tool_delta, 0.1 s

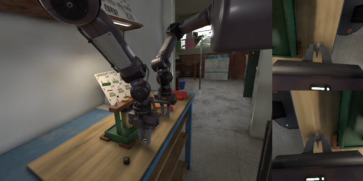R 136 336 676, 0 100 0, -85 1 52, 21. L 8 335 465, 0 100 0, 85 0 -53, 21. Base. Camera 376, -2 26 97, 100 8 0

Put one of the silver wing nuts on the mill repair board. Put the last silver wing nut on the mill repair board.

R500501512500500500479 L500499511500500500479 B500500500
